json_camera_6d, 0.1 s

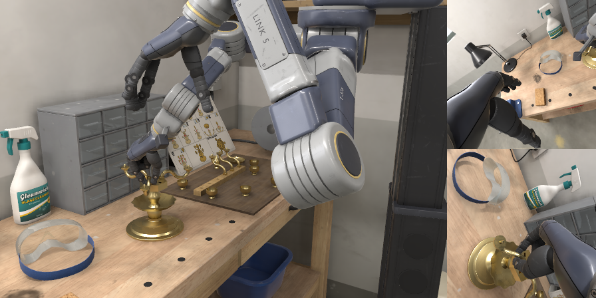R -188 77 1097, 10 83 55, -99 1 16, 0, tips 16 35 124, 18 56 126, 7 45 63, -10 43 56, -22 42 51. L -82 -73 700, 0 96 28, 96 8 -27, 96, tips 15 12 123, 21 -106 124, 4 -106 125, -13 -107 122, -28 -104 102. Base. Camera 536, 0 -96 -28
{"right": {"position": [-0.188, 0.077, 1.097], "rotation": [-0.125, 0.561, -0.818, -0.988, 0.009, 0.157], "gripper": 0.000, "thumb": [0.016, 0.035, 0.124], "index": [0.018, 0.056, 0.126], "middle": [0.007, 0.045, 0.063], "ring": [-0.010, 0.043, 0.056], "little": [-0.022, 0.042, 0.051]}, "left": {"position": [-0.082, -0.073, 0.700], "rotation": [0.282, -0.266, 0.922, 0.959, 0.078, -0.271], "gripper": 0.096, "thumb": [0.015, 0.012, 0.123], "index": [0.021, -0.106, 0.124], "middle": [0.004, -0.106, 0.125], "ring": [-0.013, -0.107, 0.122], "little": [-0.028, -0.104, 0.102]}, "base": [0.000, 0.000, 0.000]}

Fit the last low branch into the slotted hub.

{"right": {"position": [-0.188, 0.077, 1.097], "rotation": [-0.125, 0.560, -0.819, -0.988, 0.009, 0.157], "gripper": 0.005, "thumb": [0.016, 0.031, 0.124], "index": [0.018, 0.060, 0.126], "middle": [0.007, 0.045, 0.063], "ring": [-0.010, 0.043, 0.056], "little": [-0.021, 0.041, 0.051]}, "left": {"position": [-0.082, -0.073, 0.701], "rotation": [0.283, -0.265, 0.922, 0.959, 0.079, -0.271], "gripper": 0.096, "thumb": [0.015, 0.012, 0.123], "index": [0.021, -0.106, 0.124], "middle": [0.004, -0.106, 0.125], "ring": [-0.013, -0.107, 0.122], "little": [-0.028, -0.104, 0.102]}, "base": [0.000, 0.000, 0.000]}
